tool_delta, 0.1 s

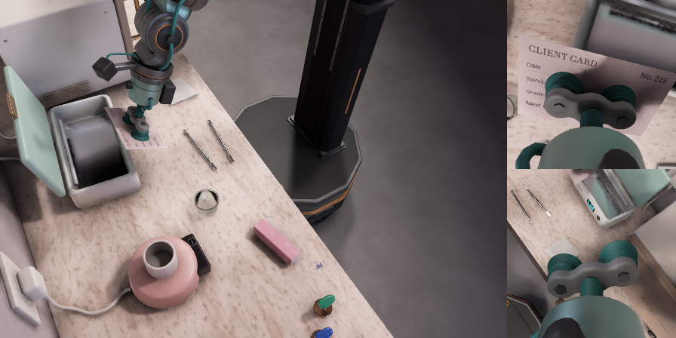R -136 407 822, -27 67 -69, -90 -43 -7, 40. L -181 592 501, -31 89 -33, -48 15 86, 0. Camera 1603, 4 82 58, 100 -5 0

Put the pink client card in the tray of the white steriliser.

R500500500 L523528513494485502500
